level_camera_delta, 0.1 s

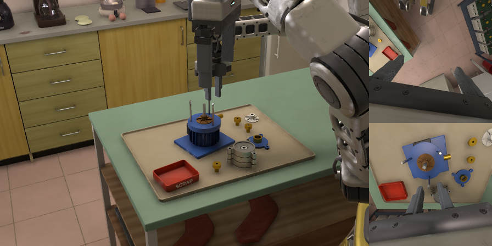R 74 600 1260, 0 100 -1, 80 0 59, 30. L 47 274 686, 0 100 0, -37 0 -93, 110. Base. Camera 804, -1 49 87, 100 3 0

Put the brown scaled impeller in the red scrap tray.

R477506524501500500500 L500500500 B500500500
